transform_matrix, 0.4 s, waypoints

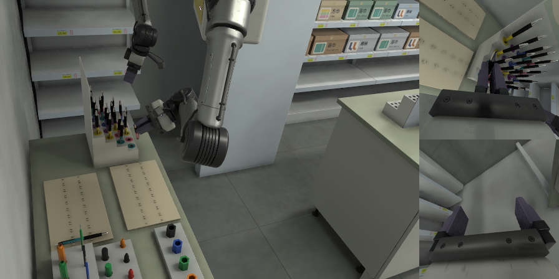R 303 -221 143, 31 -4 -95, 14 99 0, 94. L 260 180 156, 84 9 -54, 40 -77 50, 8. Base. Camera 249 1186 871, -17 -79 -59, -98 12 12
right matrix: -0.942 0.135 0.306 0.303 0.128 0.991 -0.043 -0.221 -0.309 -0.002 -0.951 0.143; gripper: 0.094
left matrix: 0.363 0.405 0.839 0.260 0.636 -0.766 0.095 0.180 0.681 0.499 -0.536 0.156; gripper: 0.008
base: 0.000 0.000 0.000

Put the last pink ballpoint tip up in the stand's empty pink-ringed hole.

right matrix: -0.942 0.135 0.306 0.303 0.128 0.991 -0.043 -0.220 -0.309 -0.001 -0.951 0.143
left matrix: 0.401 -0.036 0.916 0.280 0.105 -0.991 -0.085 0.126 0.910 0.131 -0.393 0.166; gripper: 0.000
